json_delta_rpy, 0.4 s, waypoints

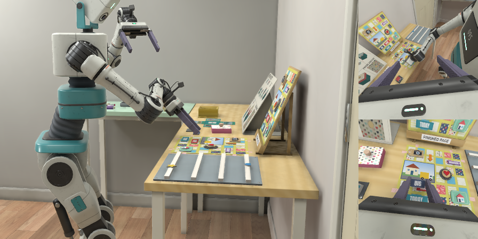R 528 -24 848, 65 -23 -73, -32 -95 1, 49. L 316 153 1198, 27 -71 -66, -94 -33 -2, 128. Base. Camera 110 -1852 1236, 18 97 -18, 98 -18 0

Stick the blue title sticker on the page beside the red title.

{"right": {"position": {"x": 9.6, "y": 40.2, "z": -18.2}, "rotation": {"roll": 0.4, "pitch": -0.1, "yaw": 0.3}, "grip": 0.27}, "left": {"position": {"x": 0.0, "y": 0.0, "z": 0.1}, "rotation": {"roll": -0.1, "pitch": 0.0, "yaw": 0.0}}, "base": {"forward": -0.1, "left": 0.0, "turn_left": 0.0}}
